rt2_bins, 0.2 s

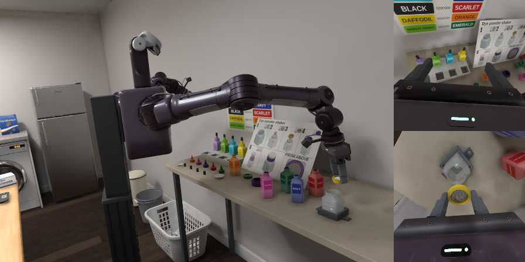R 645 -420 137, 16 -5 -99, 32 95 0, 46. L 409 356 365, 79 -10 -61, -6 -99 9, 110. Base. Camera -37 -1143 509, 25 95 -18, 96 -27 -9

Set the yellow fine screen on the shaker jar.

0 130 126 127 127 128 127 170 128 128 128 128 128 128 0 128 128 128
